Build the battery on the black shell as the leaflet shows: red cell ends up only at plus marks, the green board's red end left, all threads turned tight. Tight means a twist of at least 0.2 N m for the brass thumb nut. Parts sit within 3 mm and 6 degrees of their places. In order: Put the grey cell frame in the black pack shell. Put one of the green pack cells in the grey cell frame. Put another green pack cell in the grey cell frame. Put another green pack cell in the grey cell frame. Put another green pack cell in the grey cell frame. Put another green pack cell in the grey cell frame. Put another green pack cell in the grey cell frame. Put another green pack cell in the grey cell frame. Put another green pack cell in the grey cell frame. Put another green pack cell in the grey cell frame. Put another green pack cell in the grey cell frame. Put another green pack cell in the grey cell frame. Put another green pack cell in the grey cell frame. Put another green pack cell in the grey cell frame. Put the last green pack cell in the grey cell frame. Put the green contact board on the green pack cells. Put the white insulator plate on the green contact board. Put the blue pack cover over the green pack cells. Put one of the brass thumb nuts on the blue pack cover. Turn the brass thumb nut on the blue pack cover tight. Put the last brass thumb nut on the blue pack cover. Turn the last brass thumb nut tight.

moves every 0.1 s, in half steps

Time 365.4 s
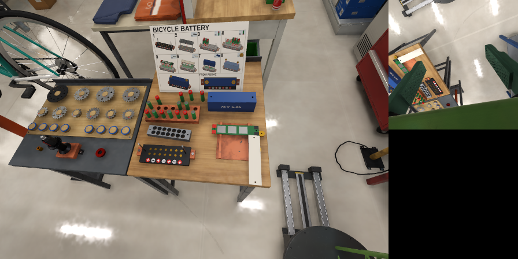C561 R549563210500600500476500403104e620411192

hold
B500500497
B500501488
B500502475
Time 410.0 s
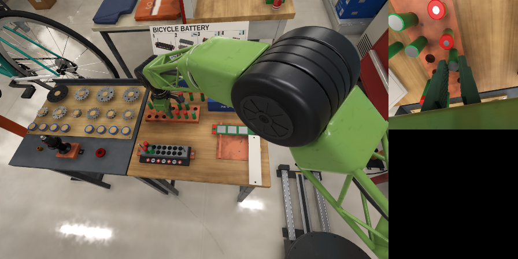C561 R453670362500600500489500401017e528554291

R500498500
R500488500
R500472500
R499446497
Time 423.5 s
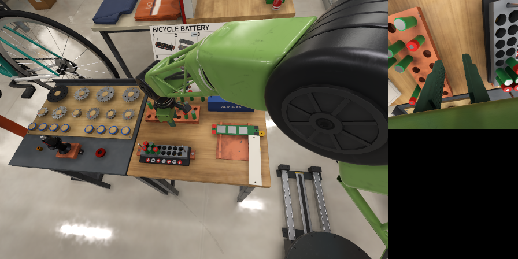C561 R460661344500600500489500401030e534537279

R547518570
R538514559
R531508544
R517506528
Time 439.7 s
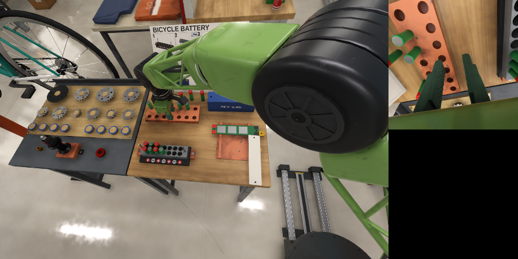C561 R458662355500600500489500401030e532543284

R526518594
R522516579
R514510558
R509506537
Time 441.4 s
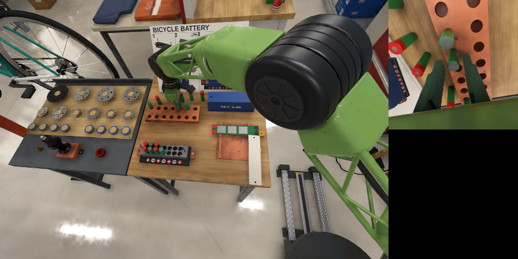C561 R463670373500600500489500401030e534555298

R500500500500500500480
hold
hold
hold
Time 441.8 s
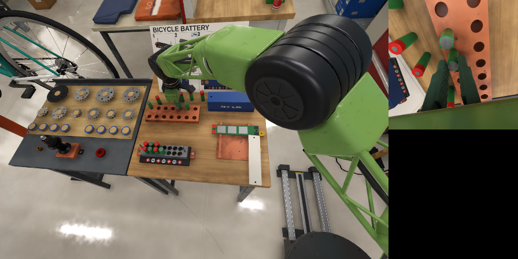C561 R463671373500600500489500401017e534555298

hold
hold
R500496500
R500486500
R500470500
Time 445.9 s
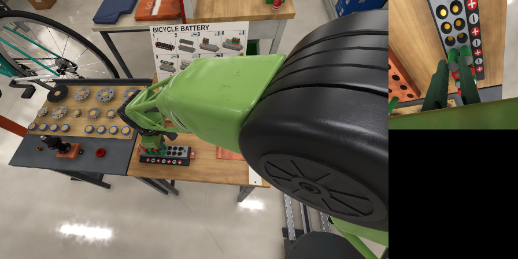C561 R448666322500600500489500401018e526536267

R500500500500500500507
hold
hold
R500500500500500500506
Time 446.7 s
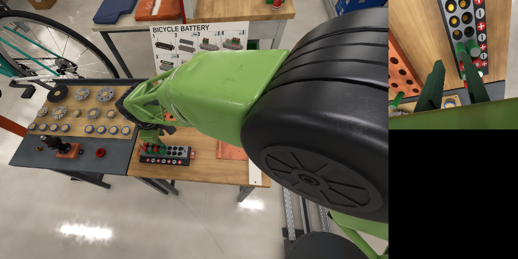C561 R447663328500600500489500401030e526537269

R481502590
R481504600
R480508607
R480508607
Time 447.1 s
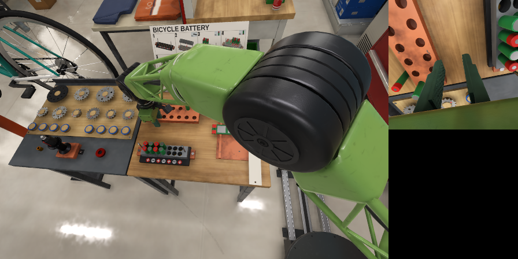C561 R444664346500600500489500401030e524549281

R479508604
R479508604
R478508601
R480508595
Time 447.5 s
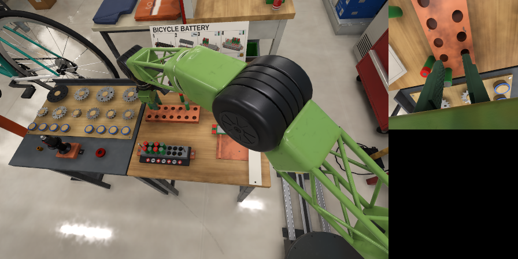C561 R439665371500600500489500401030e520567295

R483506583
R486506565
R491502542
R496502524
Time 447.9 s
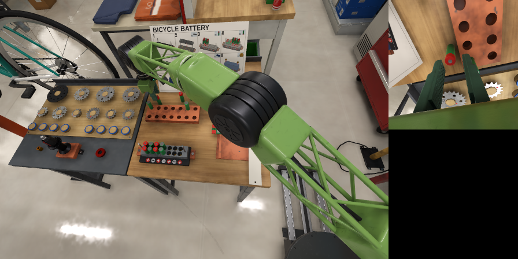C561 R436666384500600500489500401030e518584304

R498500511
R497500505
hold
hold
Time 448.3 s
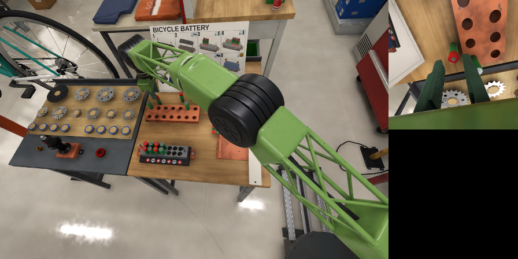C561 R436666385500600500489500401030e518587305

hold
R500510500
R500520500
R500526500
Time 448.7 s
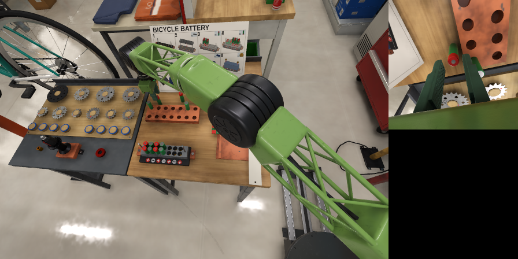C561 R436669385500600500489500401030e518587305

R501526498
R500522500
R500518500
R500510500
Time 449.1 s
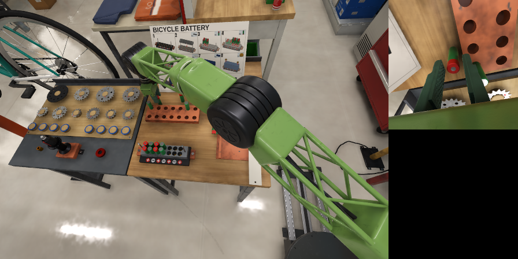C561 R436674384500600500489500401030e517589305

hold
R500498500500500500480
R500500500
hold
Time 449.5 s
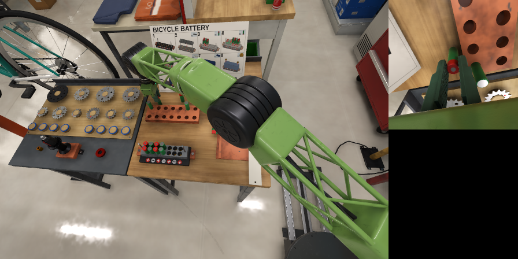C561 R436674384500600500489500401018e517589305

hold
R500498500
R500488500
R500472500
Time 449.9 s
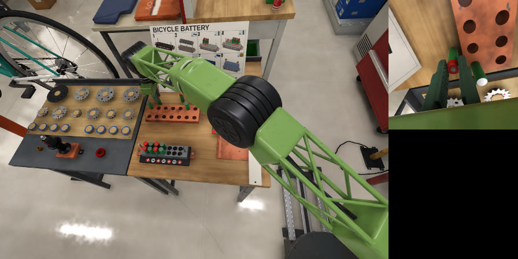C561 R436672384500600500489500401017e517588305

R499444497
R501424491
R509418468
R514424442
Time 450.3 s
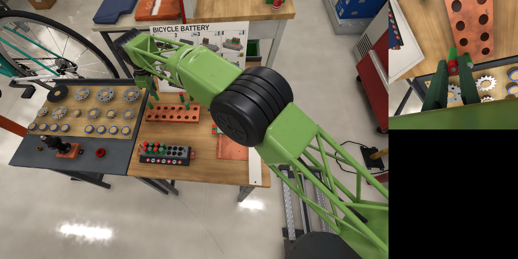C561 R437657380500600500489500401017e519579302

R521444418
R525468404
R528480396
R527480395
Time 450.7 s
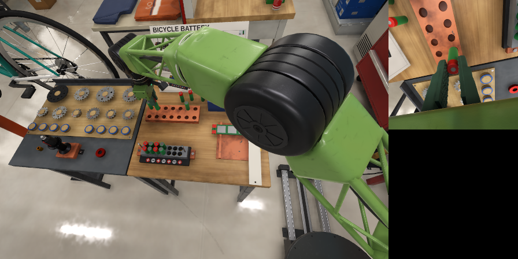C561 R443650359500600501489501401017e525554288

R527482398
R525482397
R527480395
R525482397
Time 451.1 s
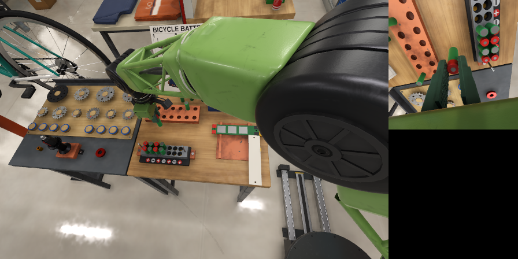C561 R448646337500600501489501401017e530536274

R525488397
R525500401
R522530421
R514562447
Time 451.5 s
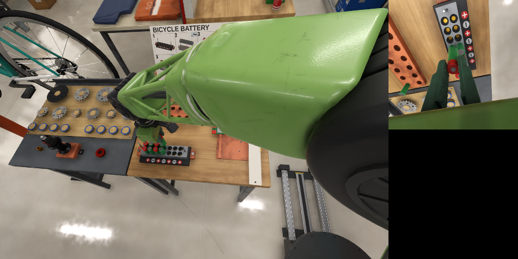C561 R453648319500600501489501401017e534525262

R506574473
R502562489
R501542498
R499526502
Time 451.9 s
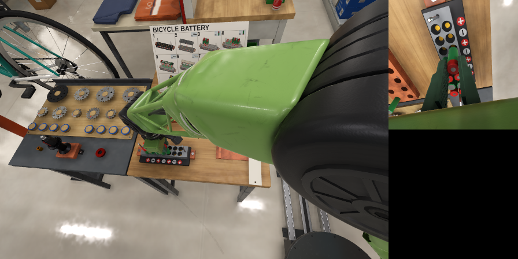C561 R454662315500600500489500401017e530529263

R499510502
R500504500
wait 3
R500500500
R500502500
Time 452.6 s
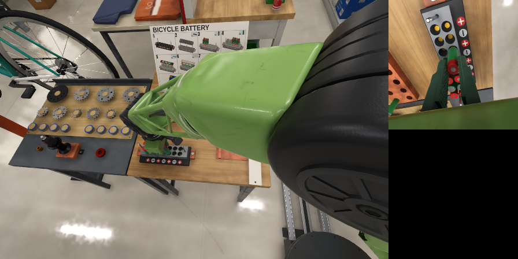C561 R454663315500600500489500401017e529530263

R500506500
R500510500
R500512500
R500512500
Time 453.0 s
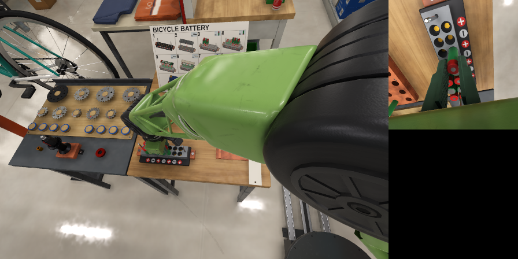C561 R454664315500600500489500401017e529530264

R500510500
R500512500
R500512500
R500512500
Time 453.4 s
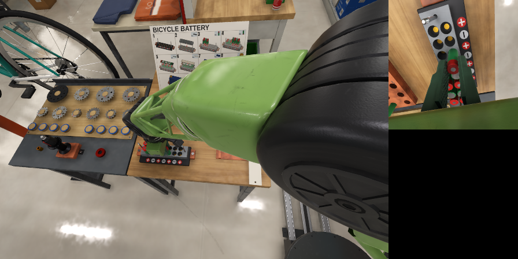C561 R454667315500600500489500401017e528532264

R500510500
R500512500
R500512500
R500510500
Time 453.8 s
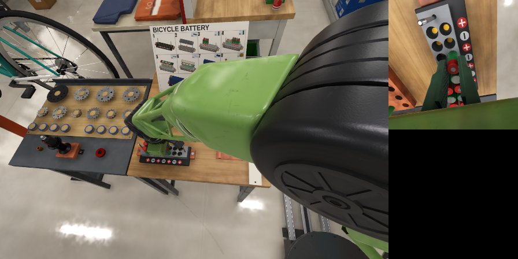C561 R454670315500600500489500401017e527533265

hold
R502502501
hold
hold
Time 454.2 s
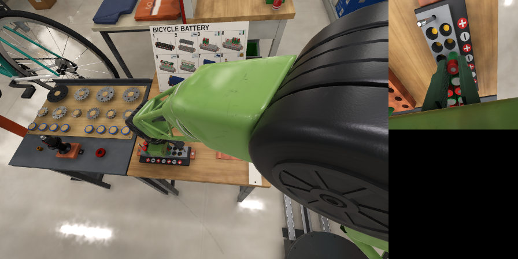C561 R454670315500600500489500401017e527533265

R500502500500500500510
hold
hold
hold
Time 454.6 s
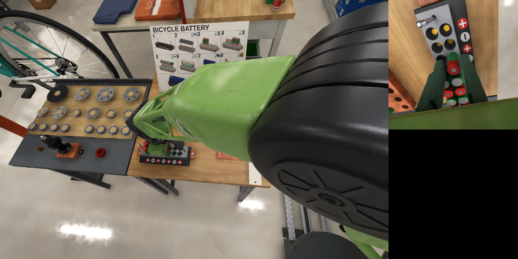C561 R454670316500600500489500401027e527533265

R500496500
R500488500
R500474500
R500450500
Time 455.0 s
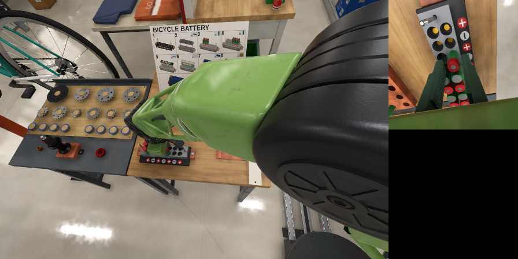C561 R454668316500600500489500401027e528532264

R502436508500500500503
R507448540
R511474577
R513500595
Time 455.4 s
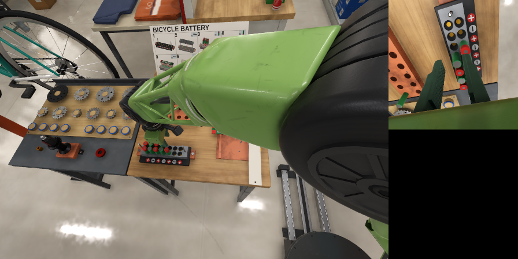C561 R455657321500600500489500401030e532530267

R514508598
R515514601
R516518602
R516518602
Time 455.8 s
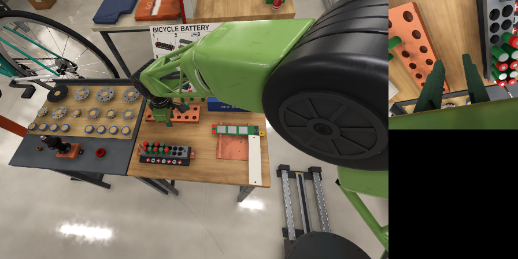C561 R458660346500600500489500401030e533538280

R515516601
R515516601
R515516601
R514516598
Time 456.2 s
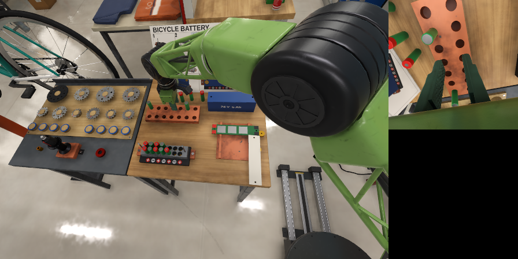C561 R461663367500600500489499401030e534549293

R514516591
R511512574
R509510559
R506506538
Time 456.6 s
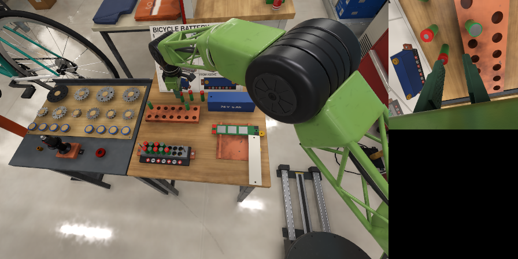C561 R464666383500600500489500401030e535560304

R503504521
R502500511
R500502507
hold
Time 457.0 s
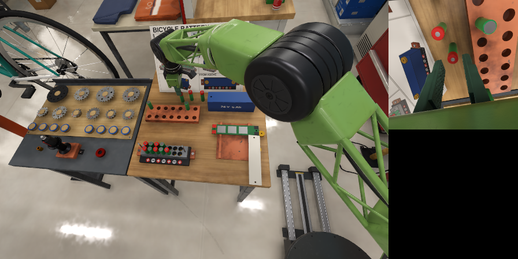C561 R464666387500600500489500401030e535563305

hold
hold
R500506500
R500514500
R500520500
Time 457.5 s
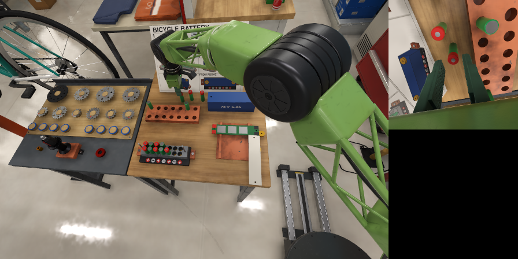C561 R464668387500600500489500401030e535563306

R501520498
R501516498
R500510500
R499506502
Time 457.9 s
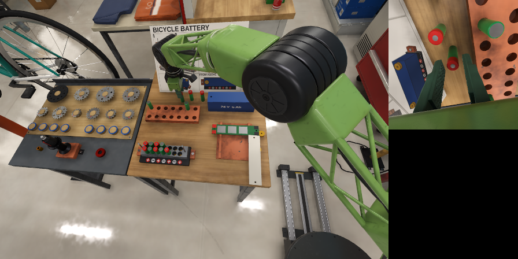C561 R464671387500600500489500401030e535565306

hold
R500500500500500500480
hold
hold
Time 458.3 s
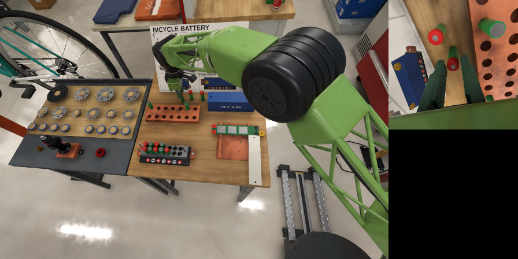C561 R464672387500600500489500401018e534565306

hold
hold
hold
R500498500
R500488500
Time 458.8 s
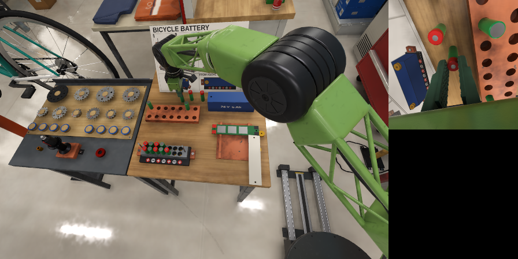C561 R464671387500600500489500401017e534565306

R500472500
R499448497
R498428492
R496420471
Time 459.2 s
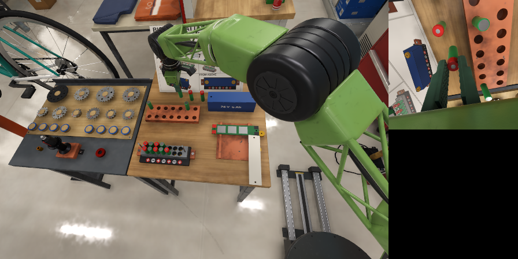C561 R464659386500600500489500401017e536560304

R492424447
R489444423
R484466408
R483478400
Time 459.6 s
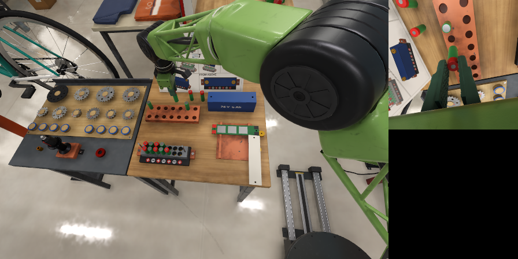C561 R461649369500600500489500401017e537546293

R485480396
R487482397
R484484398
R484482398
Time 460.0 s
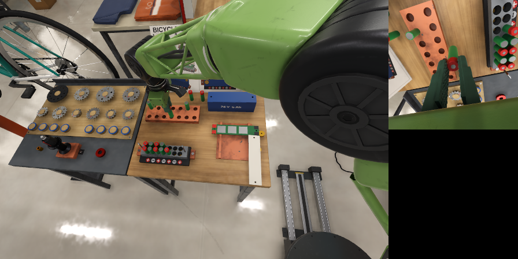C561 R458645347500600500489500401017e537534279

R484484398
R484490398
R485504403
R490534424
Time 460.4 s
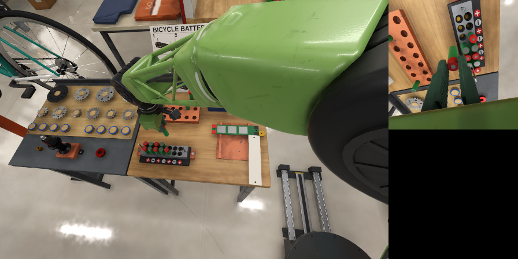C561 R455645325500600500489500401017e536526266

R493562452
R496572478
R498560492500500500500
R501540498
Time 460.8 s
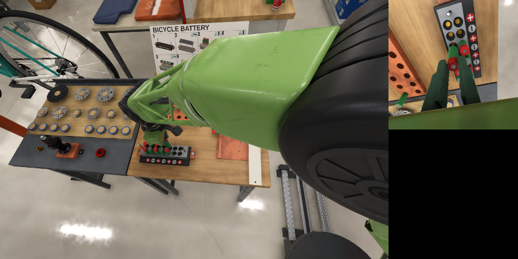C561 R454659321500600500489500401017e532529265

R500522500
R499508502
R499504502
R500502500
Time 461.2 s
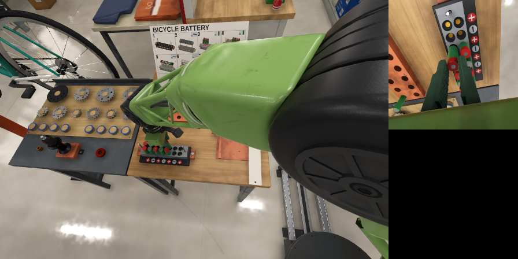C561 R454661321500600500489500401017e531530266

hold
R500500500
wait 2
R501502498
R499504497
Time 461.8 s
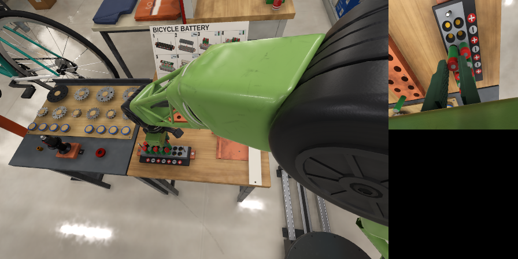C561 R454661321500600500489500401017e531530266

R498508499
R500510500
R500512500
R501510498
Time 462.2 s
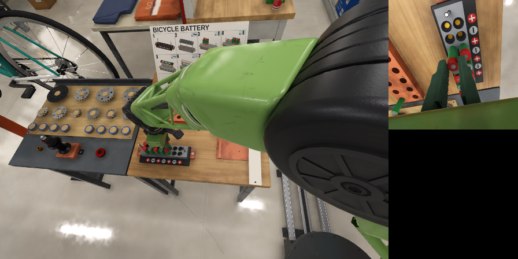C561 R454663321500600500489500401017e530531266

R500512500
R500512500
R500512500
R500510500
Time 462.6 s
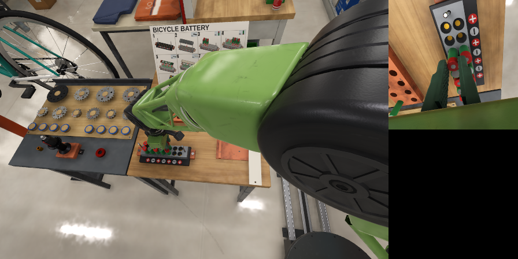C561 R454665321500600500489500401017e529532267

R500506500
hold
hold
R500500500500500500510
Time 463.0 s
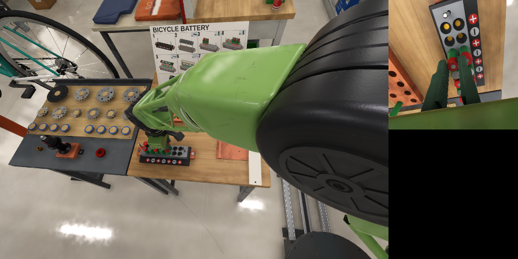C561 R454666321500600500489500401017e529533267

R500500500500500500507
hold
hold
R500500500500500500506
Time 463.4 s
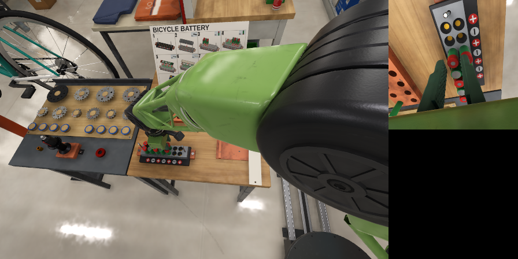C561 R454666321500600500489500401024e529533267

R502490504
R506482513
R514484540
R524494569
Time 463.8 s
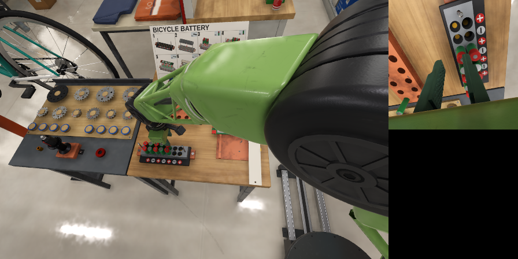C561 R456663324500600500489500401030e531532268

R531502590
R534504600
R535504603
R535506603
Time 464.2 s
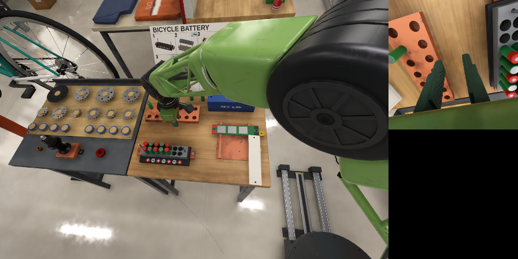C561 R464664348500600500489500401030e535537281

R534506600
R533504594
R529506579
R523504563
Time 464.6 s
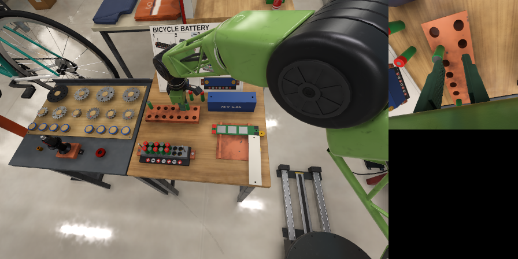C561 R470665367500600500489500401030e539544292

R513502542
R508502524
R505500511
R502500504
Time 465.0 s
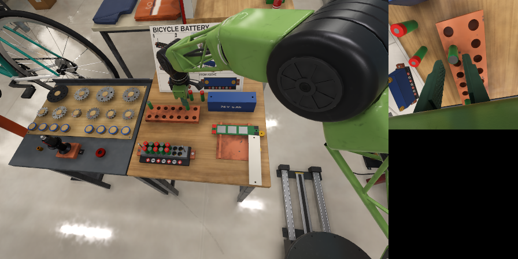C561 R472665371500600500489500401030e540547296

hold
hold
hold
R500508500
R498516499
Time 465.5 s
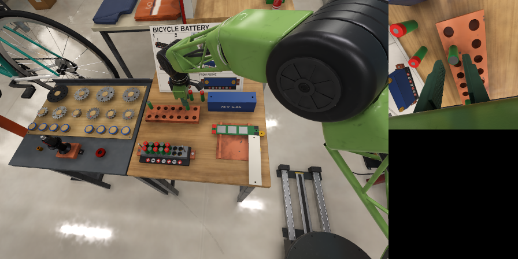C561 R472666372500600500489500401030e540547296

R498524499
R498526499
R500524500
R500520500
